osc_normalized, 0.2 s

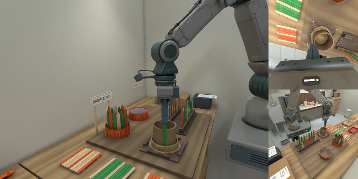R 342 352 149, 0 -1 -100, 49 -87 0, 1. Camera 110 801 363, 61 -76 -21, -78 -62 -4

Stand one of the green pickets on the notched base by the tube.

[0.001, 0.002, -0.068, 0.000, 0.000, 0.000, 1.00]
